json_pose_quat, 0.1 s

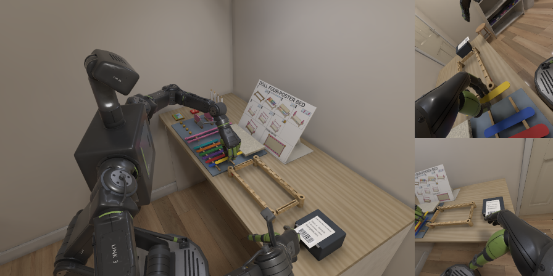R 447 -286 180, -25 71 -66, 97 18 -18, 96, tips 15 -12 123, 21 106 124, 4 106 125, -13 107 122, -28 104 102. L 408 201 82, 1 -1 -100, -38 93 -1, 15, tips 15 -32 125, 24 -62 125, 6 -62 126, -10 -41 63, -22 -40 57. Base. Camera 271 -718 839, 4 82 -57, 99 -10 -7
{"right": {"position": [0.447, -0.286, 0.180], "rotation": [0.363, -0.608, -0.678, -0.197], "gripper": 0.096, "thumb": [0.015, -0.012, 0.123], "index": [0.021, 0.106, 0.124], "middle": [0.004, 0.106, 0.125], "ring": [-0.013, 0.107, 0.122], "little": [-0.028, 0.104, 0.102]}, "left": {"position": [0.408, 0.201, 0.082], "rotation": [0.004, -0.193, 0.981, -0.005], "gripper": 0.015, "thumb": [0.015, -0.032, 0.125], "index": [0.024, -0.062, 0.125], "middle": [0.006, -0.062, 0.126], "ring": [-0.010, -0.041, 0.063], "little": [-0.022, -0.040, 0.057]}, "base": [0.000, 0.000, 0.000]}

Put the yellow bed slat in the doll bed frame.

{"right": {"position": [0.448, -0.287, 0.180], "rotation": [0.364, -0.608, -0.678, -0.196]}, "left": {"position": [0.440, 0.164, 0.083], "rotation": [-0.001, -0.189, 0.982, -0.005], "gripper": 0.001, "thumb": [0.015, -0.035, 0.125], "index": [0.023, -0.062, 0.125], "middle": [0.006, -0.061, 0.125], "little": [-0.021, -0.040, 0.056]}}
